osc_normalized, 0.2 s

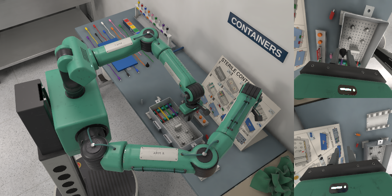R 745 -235 186, 0 0 -100, -98 -21 0, 27. L 564 -91 105, -1 1 -100, -98 -21 1, 24. Base. Camera 83 -794 1274, 21 60 -77, 94 -34 0

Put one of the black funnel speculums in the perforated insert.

[0.000, 0.000, 0.000, 0.000, 0.000, 0.000, 0.51, -0.032, -0.279, -0.018, 0.000, 0.000, 0.000, 1.00, 0.000, 0.000, 0.000]
